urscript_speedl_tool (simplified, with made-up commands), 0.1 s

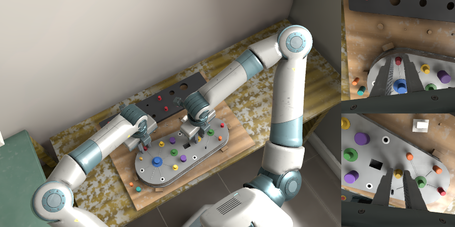R 13 1221 503, 0 100 0, 73 0 69, 22. L -191 1221 468, 0 100 0, 73 0 68, 22. Base. Camera 1292, -7 89 44, 100 8 0

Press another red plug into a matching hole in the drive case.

right: speedl(in_tool([0.106, 0.013, -0.091, 0.00, 0.00, 0.00]), a=5)
right: rq_move(210)
left: speedl(in_tool([0.064, -0.024, -0.048, 0.00, 0.00, 0.00]), a=5)
left: rq_move(212)
set_base([0.000, 0.000, 0.00])
